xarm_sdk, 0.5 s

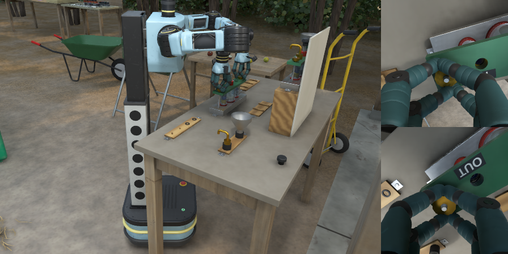R 307 -64 973, 1 0 -100, 93 37 0, 0, tips 20 -6 130, 19 4 130, -19 7 130, -19 0 127. L 443 137 975, 0 0 -100, -77 -64 0, 0, tips 20 -2 126, 19 -10 131, -19 6 125, -19 13 132. Base. Camera 117 -1476 1481, 3 89 -46, 100 -2 3
right.set_servo_cartesian([307.3, -63.7, 973.1, 179.8, 0.3, 111.5])
right.set_gripper_position(0)
right.move_thumb(19.9, -5.7, 129.9)
right.move_index(18.6, 4.5, 129.8)
right.move_middle(-18.6, 6.6, 130.2)
right.move_ring(-18.6, 0.1, 126.8)
left.set_servo_cartesian([442.7, 137.2, 975.4, 179.9, 0.0, -50.4])
left.set_gripper_position(0)
left.move_thumb(20.4, -2.1, 125.7)
left.move_index(18.6, -9.9, 131.4)
left.move_middle(-18.6, 5.8, 124.6)
left.move_ring(-18.6, 12.8, 131.9)
base.move(0.0, 0.0, 0.0)

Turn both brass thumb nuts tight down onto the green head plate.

right.set_servo_cartesian([310.1, -69.3, 993.0, 179.7, 0.4, 111.7])
right.set_gripper_position(166)
right.move_thumb(18.6, -19.5, 131.2)
right.move_index(18.6, 21.7, 131.0)
right.move_middle(-18.6, 19.6, 131.2)
right.move_ring(-18.6, -23.3, 131.8)
left.set_servo_cartesian([442.6, 142.8, 995.4, 179.9, 0.0, -50.3])
left.set_gripper_position(137)
left.move_thumb(19.3, 19.2, 132.0)
left.move_index(18.6, -15.4, 131.0)
left.move_middle(-18.6, -21.3, 131.9)
left.move_ring(-18.6, 15.5, 130.9)
base.move(0.1, 0.1, 0.0)
